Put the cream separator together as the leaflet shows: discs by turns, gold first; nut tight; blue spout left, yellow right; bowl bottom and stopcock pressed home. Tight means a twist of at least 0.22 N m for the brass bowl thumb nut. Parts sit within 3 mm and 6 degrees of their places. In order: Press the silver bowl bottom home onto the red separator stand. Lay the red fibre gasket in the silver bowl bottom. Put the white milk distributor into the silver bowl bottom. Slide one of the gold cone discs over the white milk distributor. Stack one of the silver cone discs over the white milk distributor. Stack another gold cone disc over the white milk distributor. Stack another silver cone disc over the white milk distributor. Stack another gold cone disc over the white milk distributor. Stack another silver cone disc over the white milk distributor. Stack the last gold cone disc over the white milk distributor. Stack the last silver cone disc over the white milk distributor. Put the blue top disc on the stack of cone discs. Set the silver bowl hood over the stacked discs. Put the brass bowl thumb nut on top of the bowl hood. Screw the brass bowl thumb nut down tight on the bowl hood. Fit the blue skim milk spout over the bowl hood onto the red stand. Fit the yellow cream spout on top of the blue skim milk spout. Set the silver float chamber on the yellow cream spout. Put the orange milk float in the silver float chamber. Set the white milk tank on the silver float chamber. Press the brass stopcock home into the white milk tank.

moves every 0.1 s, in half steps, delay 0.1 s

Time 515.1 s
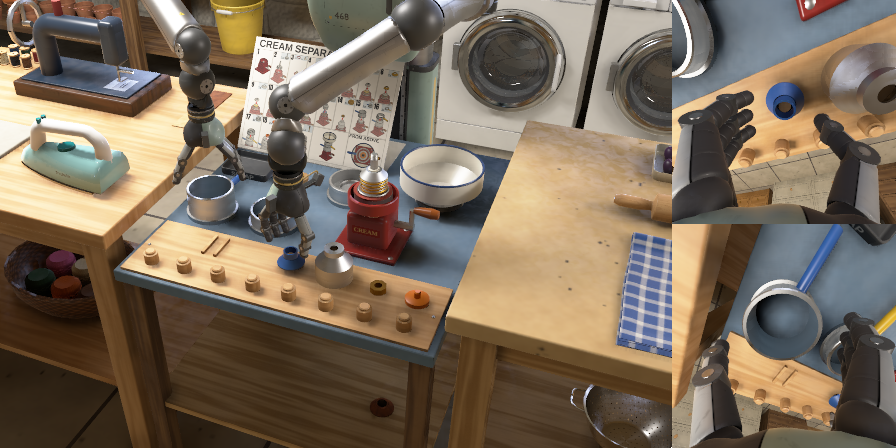C536 R426729623501600500597499523126t500424645i523574646m500574647r477574646e388623677 L474738567498600503566504425066t500542645i523461646m500459647r477461646e538629590

L504520502t500496500i500505500m500505500r500505500
L504514502t500495499i500504500m500505499r500504500e499524499
L501510501t500497499i500502500m500501499r500502500e499528499
L503504500t500494499i500503500m500503500r500503500e499516499
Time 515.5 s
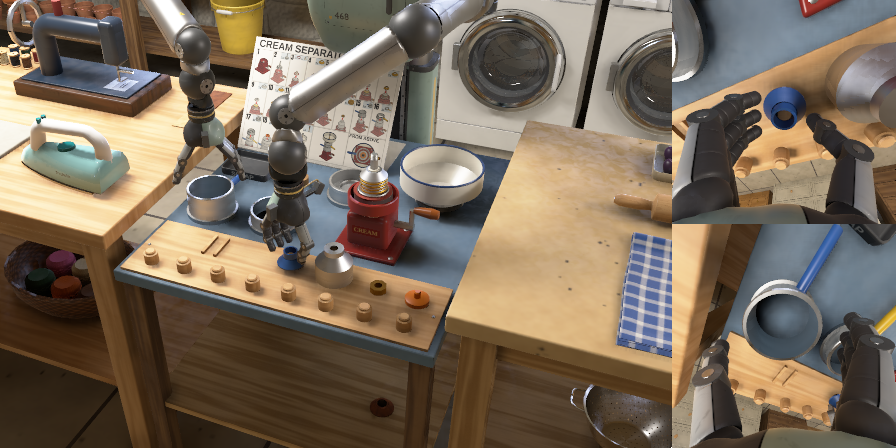C536 R426729623501600500597499523126t500424645i523574646m500574647r477574646e388623677 L474742567497600503566504425050t500535645i523467646m500467647r477467646e538633590

Lt500498500i500501500r500502500
L501498501t500498500i500502500
Lt500501501i500501500
Lt500499501i500501500m500502500r500501500
